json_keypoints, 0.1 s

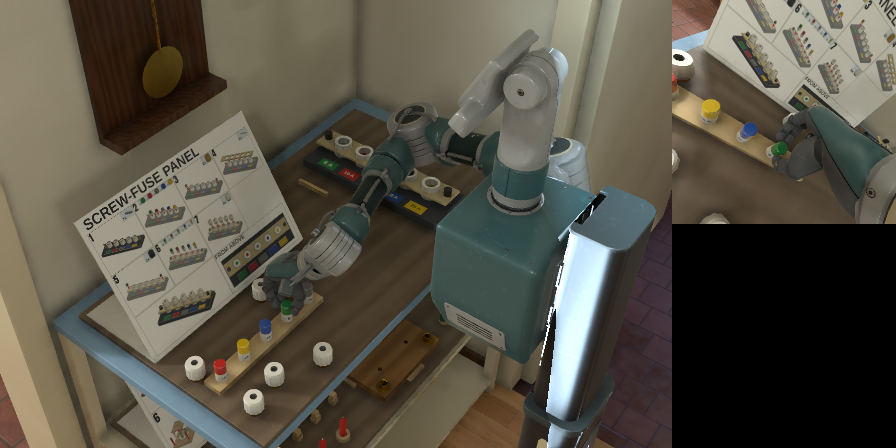R 432 84 63, 0 0 -100, 100 -2 0, 24, tips 15 27 124, 24 66 125, 7 66 125, -10 40 66, -21 39 60. Base. Camera -354 931 1309, 46 -58 -67, -79 -62 0
{"arm": {"points": [432.9, 83.7, 182.6, 410.7, 84.4, 62.6, 454.3, 83.5, 62.5], "thumb": [14.7, 27.2, 124.1], "index": [24.1, 65.7, 125.4], "middle": [6.5, 65.9, 125.1], "ring": [-9.9, 40.3, 66.2], "little": [-21.1, 38.8, 59.8]}, "base": [0.0, 0.0, 0.000]}

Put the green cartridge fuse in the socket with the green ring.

{"arm": {"points": [433.0, 83.7, 182.6, 414.6, 84.3, 62.7, 450.6, 83.6, 62.5], "thumb": [14.6, 29.9, 124.1], "index": [24.1, 60.6, 125.4], "middle": [6.5, 60.8, 125.1], "ring": [-10.0, 40.4, 66.2], "little": [-21.6, 38.7, 59.7]}}
